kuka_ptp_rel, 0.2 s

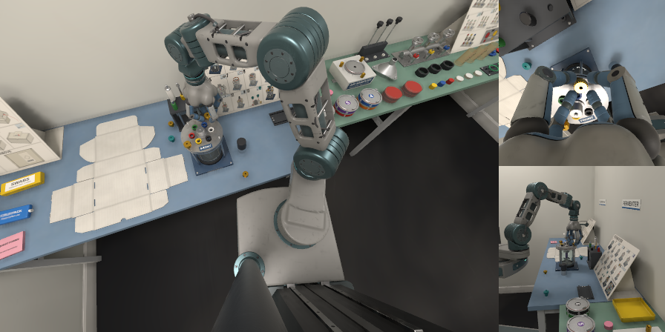R joints 16 -70 24 91 1 66 -161, 464 288 199, 0 -1 -100, -82 -57 0, 33, tips 0 -26 157, 26 0 158, 0 26 157, -26 0 157. Torso joints 588. Base. Camera -1 159 756, 40 -2 -92, -6 -100 0

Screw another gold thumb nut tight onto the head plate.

GRIP(24.2)
SET_thumb({thumb_x 0.0, thumb_y 5.7, thumb_z 0.2})
SET_index({index_x -4.9, index_y 0.0, index_z 0.0})
SET_middle({middle_x 0.0, middle_y -4.9, middle_z 0.0})
SET_ring({ring_x 4.6, ring_y 0.0, ring_z -0.3})
